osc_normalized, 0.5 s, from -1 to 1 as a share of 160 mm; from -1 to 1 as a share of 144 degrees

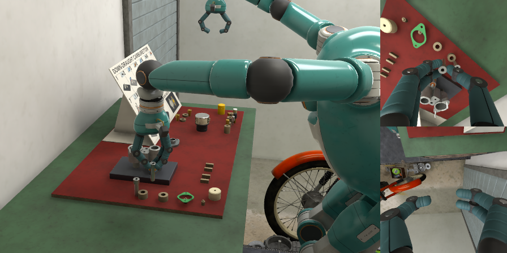R 540 -526 297, 1 0 -100, 100 1 1, 42, tips 0 -30 129, 12 29 130, -12 29 130. L 571 358 112, 1 0 -100, 81 59 1, 7, tips 0 13 145, 12 -11 147, -12 -11 147. Base. Camera 303 1259 610, 17 -91 -39, -98 -19 2

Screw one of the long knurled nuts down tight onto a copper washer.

[0.000, 0.000, 0.000, 0.000, 0.000, 0.000, 0.33, 0.000, 0.000, 0.000, 0.000, 0.000, 0.000, 0.000, 0.000, 0.000, 0.071, -0.230, 0.095, -0.002, -0.001, 0.244, 1.00, 0.000, 0.000, 0.000, 0.000, 0.000, 0.000, 0.000, 0.000, 0.000, 0.000, 0.000, 0.000]
